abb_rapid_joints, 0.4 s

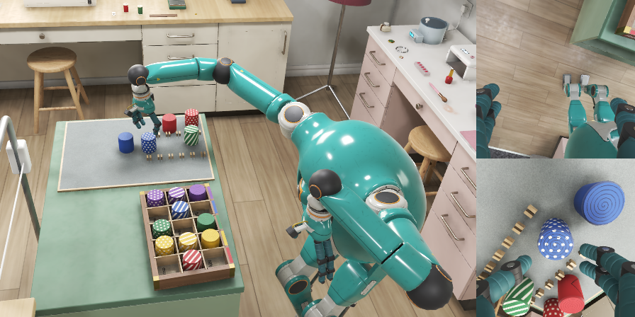R joints 91 96 -62 69 -85 99 -121, 482 -591 112, -11 -7 -99, 46 -89 1, 56, tips 0 -37 145, 12 36 147, -12 36 147. L joints 117 94 -48 130 -53 107 -18, 330 251 248, -1 -1 -100, 0 -100 1, 126, tips 0 75 145, 12 -74 147, -12 -74 147. Torso joints 377. Base. Camera 915 924 1242, -37 -68 -63, -90 43 6
T_ROB_R: MoveAbsJ [91.2,96.3,-62.3,69.2,-84.5,98.5,-120.8], vmax, fine, tool0;
T_ROB_R: g_MoveTo 56.3;
T_ROB_R: Set_thumb [0.0,-37.1,145.1];
T_ROB_R: Set_index [11.5,36.3,146.7];
T_ROB_R: Set_middle [-11.5,36.3,146.8];
T_ROB_L: MoveAbsJ [117.0,94.1,-47.6,130.0,-52.7,106.7,-17.6], vmax, fine, tool0;
T_ROB_L: g_MoveTo 126.1;
T_ROB_L: Set_thumb [0.0,75.1,145.4];
T_ROB_L: Set_index [11.5,-74.0,146.6];
T_ROB_L: Set_middle [-11.5,-74.0,146.6];
Set_torso [377.1];
Set_base [0.0,0.0,0.0];

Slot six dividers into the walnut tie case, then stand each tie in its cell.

T_ROB_R: MoveAbsJ [88.2,95.8,-62.9,70.1,-84.1,94.8,-120.0], vmax, fine, tool0;
T_ROB_R: g_MoveTo 66.1;
T_ROB_R: Set_thumb [0.0,-41.6,145.1];
T_ROB_R: Set_index [11.5,40.8,146.7];
T_ROB_R: Set_middle [-11.5,40.8,146.8];
